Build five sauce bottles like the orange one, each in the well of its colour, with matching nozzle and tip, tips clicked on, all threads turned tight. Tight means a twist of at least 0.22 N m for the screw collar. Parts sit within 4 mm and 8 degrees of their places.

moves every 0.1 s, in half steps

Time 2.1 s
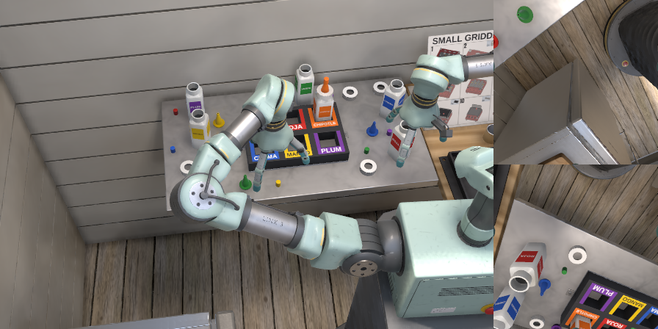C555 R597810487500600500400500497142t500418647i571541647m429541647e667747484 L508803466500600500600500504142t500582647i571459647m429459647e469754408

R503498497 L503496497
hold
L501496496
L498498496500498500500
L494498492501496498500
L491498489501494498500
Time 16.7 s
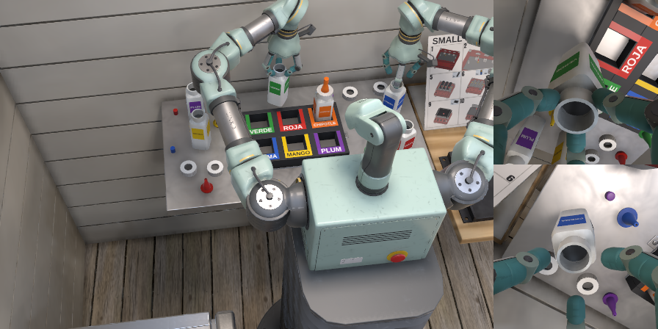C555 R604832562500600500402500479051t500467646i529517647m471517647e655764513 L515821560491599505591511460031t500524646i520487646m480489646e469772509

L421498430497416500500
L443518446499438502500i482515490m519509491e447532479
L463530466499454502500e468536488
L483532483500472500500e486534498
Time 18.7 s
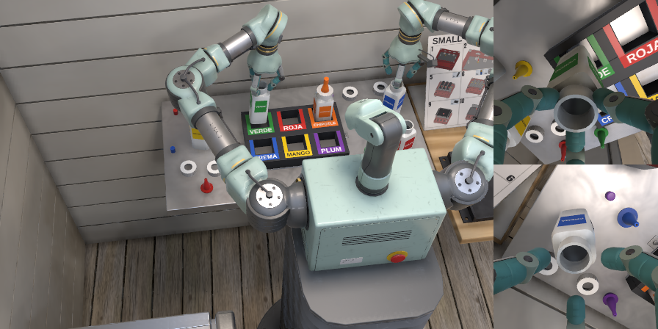C555 R605832562500600500402500479051t500467646i529517647m471517647e655764513 L503827550491600500599509506031t500525646i521488646m482489646e457778503

R501528496 L492510494505504491500
R501534496 L492518494505502491500t500487495i485514491m513507494
R501536496 L494526495502502494500t500489496i488512493m510505496
R500532497 L497532497i487512493
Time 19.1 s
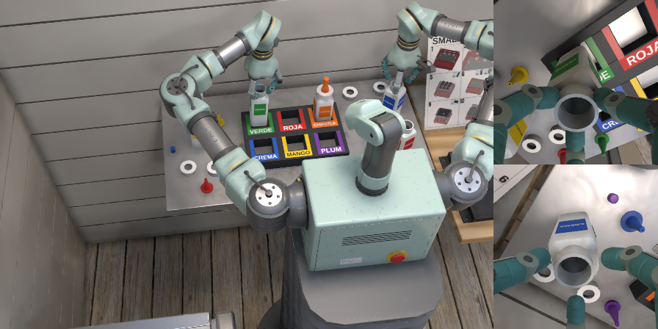C555 R605838562500600500402500479051t500467646i529517647m471517647e656767514 L502830549495600502600505505031t500525646i522489647m482489646e453782501

R500522497 L500538497t500488495
R500512497 L500540497m509506496
L500538497
L498532496
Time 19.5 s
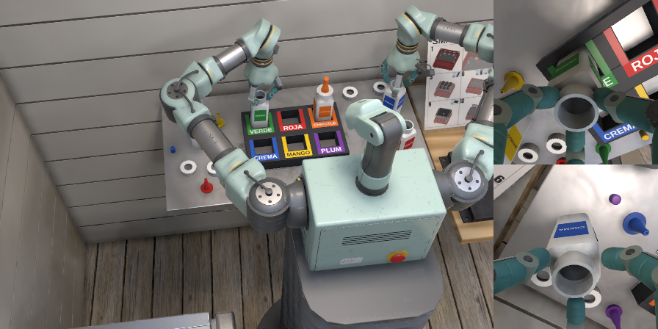C555 R605841562500600500402500479051t500467646i529517647m471517647e656769514 L502837549495600502600505504031t500525646i522489647m482489646e452787501

L500522497
L500514497
hold
Lt501487495i485512492
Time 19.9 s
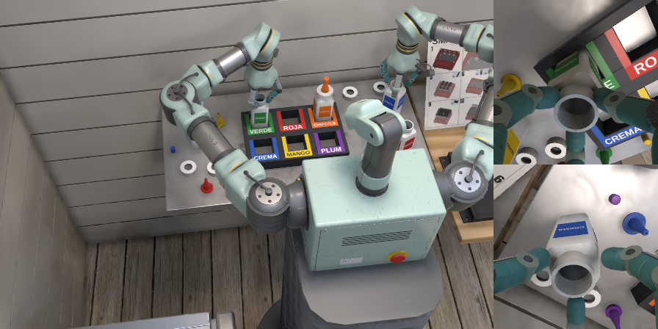C555 R605841562500600500402500479051t500467646i529517647m471517647e656769514 L502840549495600502600504504031t500525646i522489647m482489646e452789501

Lt501485494i483514490m512508494
Lt501484493i481515489m514509493
Lt501483492i481515488m515510492
Lt501483493
L500498497t501484493i481515489
hold
hold
Lt501484493m514509493
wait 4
Rt500505500i496497500m504497500 L500500497t501488496i486511493m510506496
L500502497500502500500t500497499i496503498m503502499
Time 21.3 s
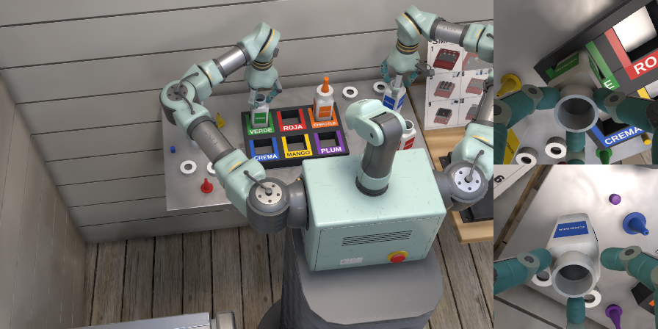C555 R605841562500600500402500479046t500469646i527516647m473516647e656769514 L502840549495600502600504504031t500525646i521489646m481489646e452789501

Rt500505500i496497500m504497500 Lt500501500i501500500m499500500
R500498497500498500500t500505500i496498500m504498500 L500500497t500502500i502499500m498499500
Rt500505500i496498500m504498500 L498486499500502500500t500503500i502499500m497498500
R500496497t500505500i496498500m504498500 L497466500500504500500t500504500i504498500m496497500
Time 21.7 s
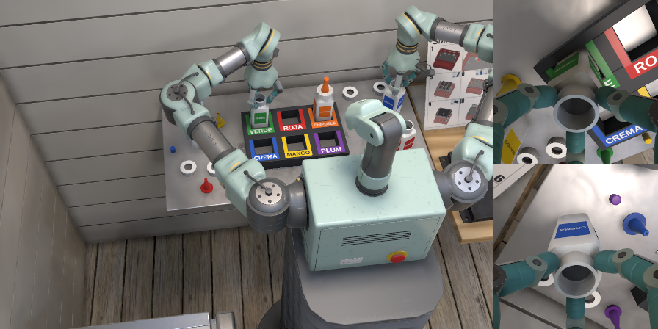C555 R605841562500600500402500478036t500475647i523513647m477513647e656769514 L502839549495600502600504503037t500528646i524487647m479488646e452789501

R500480497t500505500i496498500m504498500 L487444502500512500500t500507500i506496500m492496500
R497458495t500503499i496498498m504498498 L472434505498520499500t500504500i505497500
R488432487501496498500t500509496i488493494m512493494 L443436512498532499500
R473414477501490498500t500514493i481489490m519489490 L418446519498544499500i501499500
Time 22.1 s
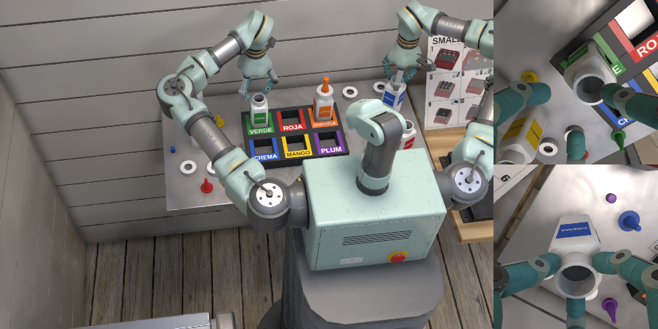C555 R604834561500600500403500477032t500477646i521512646m478512646e656766514 L496829551496600502599504490050t500533646i529484647m472484646e451781500

R448414459500482500500t500516493i480488490m520488490 L393462527497552497500
R427424441500478500500t500515493 L379476534497560497500
R409444425500476500500i481489490m520489490 L372488536497562497500
R398460416500474500500 L372496536498564499500
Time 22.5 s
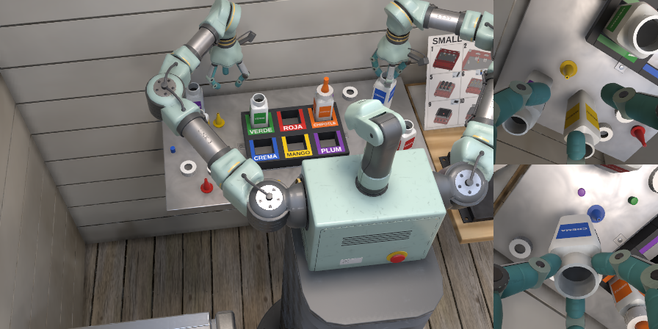C555 R591822551500600500406500465031t500478646i521512646m479512646e652758513 L476825557498600500590502457050t500533646i529483647m472484646e445775494

R392474414500472500500 L374504534498560499500
R388484413500472500500 L382510531498556499500
R384490417499470502500 L401518526501546498500
R379494423499470502500 L426526519501536498500
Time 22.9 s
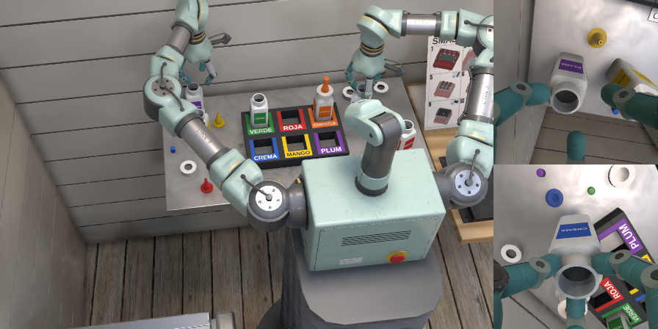C555 R572819537500600501414501449031t500478646i521512646m479512646e641754516 L456828563500600500573500431050t500533646i529483647m471484646e444774493

R375496433499470502500 L457526511500524500500
R372494444500470500500 L480520504
R369494454500470500500 L496510499
R366494463499468502500 L503502497502502501500
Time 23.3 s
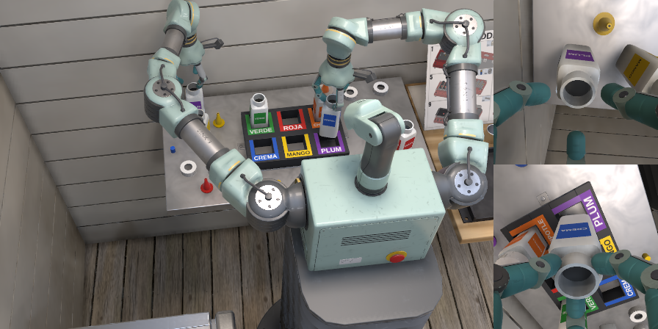C555 R549819528501600500424501435031t500478646i521512646m479512646e621753520 L452832564500600500567500426050t500533646i529483647m471484646e444776493

R363494473499470502500
R361496481499470502500
R359498487502472501500 L503496497
R362502490502474501500
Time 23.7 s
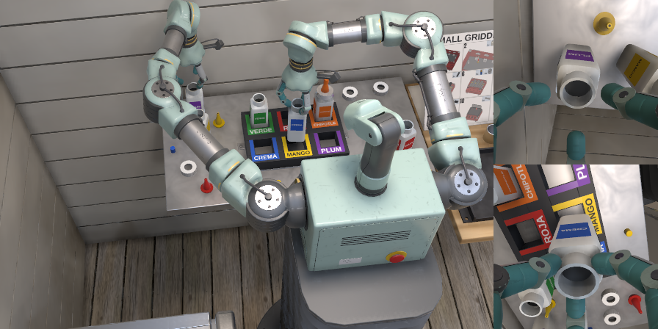C555 R525818526501600500437500422031t500478646i521512646m479512646e598753519 L452832564500600500567500426050t500533646i529483647m471484646e444776493

R370508492502476501500
R386514492500480503500
R416526494500484503500
R447534494502488501500
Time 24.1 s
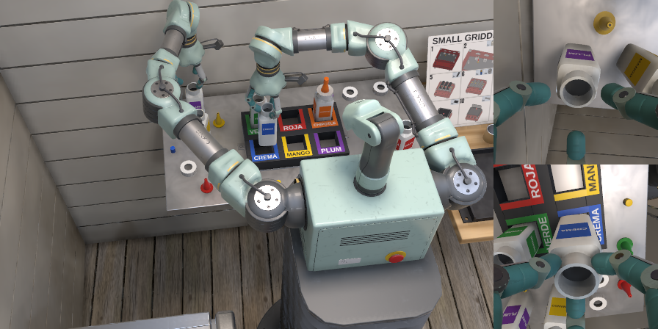C555 R506822525500600500446500416031t500478646i521512646m479512646e577757514 L452832564500600500567500426050t500533646i529483647m471484646e444776493

R476532498
R493524499
R501512498
hold
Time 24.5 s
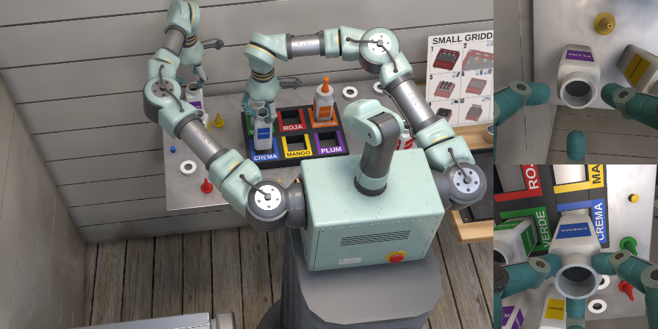C555 R504826525500600500448500415031t500478646i521512646m479512646e573760514 L452832564500600500567500426050t500533646i529483647m471484646e444776493

hold
hold
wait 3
R507498498 L505496497
hold
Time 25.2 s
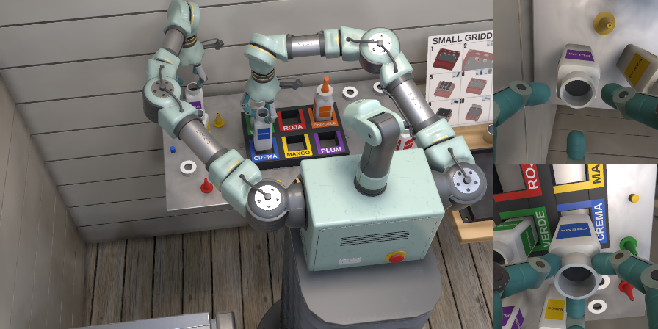C555 R504826525500600500448500415031t500478646i521512646m479512646e574760514 L452832564500600500567500426050t500533646i529483647m471484646e444776493

L505496497
hold
hold
R504500498 L504506495
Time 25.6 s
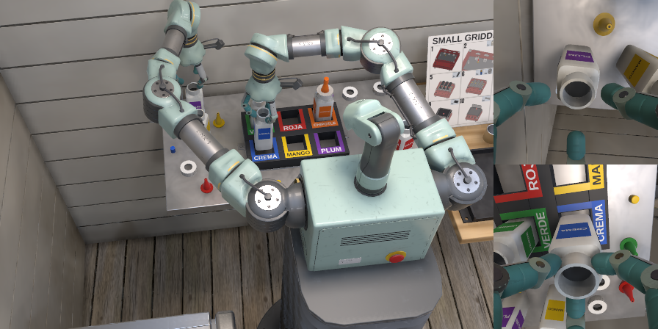C555 R504826525500600500448500415031t500478646i521512646m479512646e574760514 L452831564500600500567500426050t500533646i529483647m471484646e444776493

R504504498500498500500 L504516495e502522504
R504512498 L504528495
R504518498 L503536497
R504526498500498500500 L503536497
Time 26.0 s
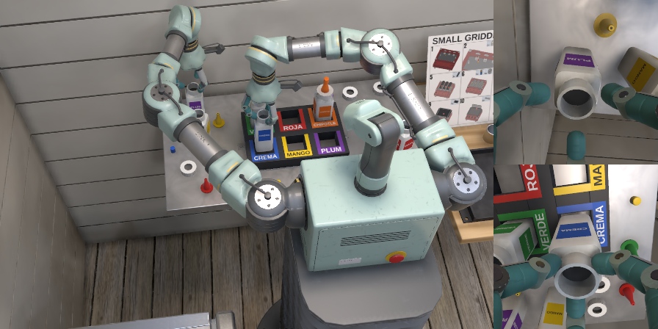C555 R504829525500600500449500414031t500478646i521512646m479512646e574762515 L453837564500600500567500426050t500533646i529483647m471484646e443780493

R504532498 L503532497
R505538497 L503522497
R504540495
R503536497 L503502497
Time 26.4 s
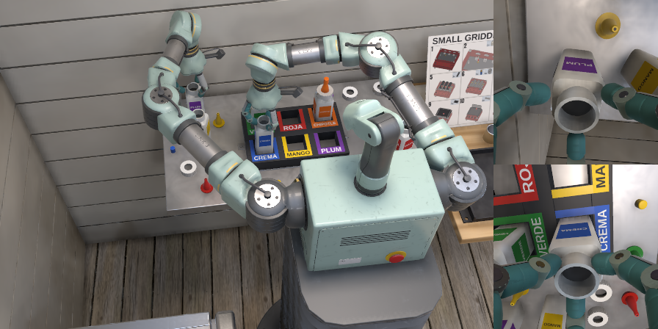C555 R505836525501600500449500414031t500478646i521512646m479512646e574766516 L452841564500600500567500426050t500533646i529483647m471484646e442782493

R503532497
R503522497
R503512497
R503504497
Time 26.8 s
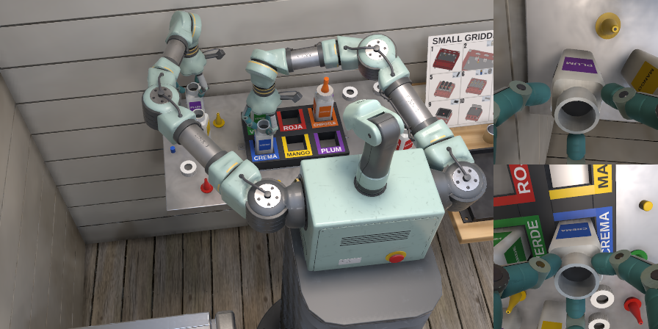C555 R505839525500600500449500414031t500478646i521512646m479512646e574769517 L453841564500600500567500426050t500533646i529483647m471484646e442783493

hold
L503498497
L503498497
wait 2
Rt500507497i490495496m510494496 Lt500496500i496502500m503502500
Rt500501500i499500500m501500500 L503496497500498500500
R503500497500498500500t500499500i501501500m499501500 Lt500496500i496502500m503502501
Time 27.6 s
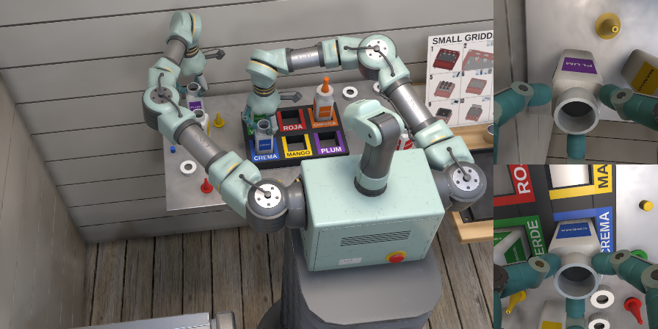C555 R505839525500600500449500414032t500477646i521512646m478512646e574769517 L453841564500600500567500426045t500530646i527485647m473485646e442783493

R503498497t500498500i502501500m498502500 Lt500496500i496502500m503501501
R503484497t500497500i503502500m497502500 L503496497500498500500t500496500i496502500m504502500
R507466498t500492500i506504500m494504500 L503494497t500496500i496503500m505502500
R520446498500502500500t500492500i506503500m495503500 L504478495500500500500t500496500i496503500m505503500
